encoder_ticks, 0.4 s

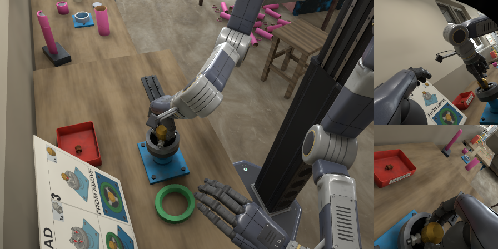R joints -38 30 -13 70 -28 -115 111, 428 -7 136, 0 1 -100, 32 -95 0, 29, tips 13 23 124, 24 67 125, 6 67 125, -10 43 56, -22 42 51. L joints 41 12 17 75 80 -115 -87, 387 281 206, 32 -69 -65, -44 51 -74, 96, tips 15 26 114, 21 -121 115, 4 -121 116, -13 -121 112, -29 -118 92. Torso joints 727. Base. Camera 578 496 761, -26 -61 -75, -94 33 6
1620,2389,1900,2840,1728,738,3308,29,13,23,124,24,67,125,6,67,125,-10,43,56,-22,42,51,2510,2190,2237,2904,2962,739,1056,96,15,26,114,21,-121,115,4,-121,116,-13,-121,112,-29,-118,92,727,0,0,2048

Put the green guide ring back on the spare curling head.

1444,2458,2234,2738,1566,739,3374,14,19,46,118,22,58,122,6,57,121,-10,43,55,-21,41,52,2508,2190,2236,2902,2961,742,1054,96,15,27,114,22,-121,115,4,-121,116,-13,-121,112,-29,-118,92,728,0,0,2048
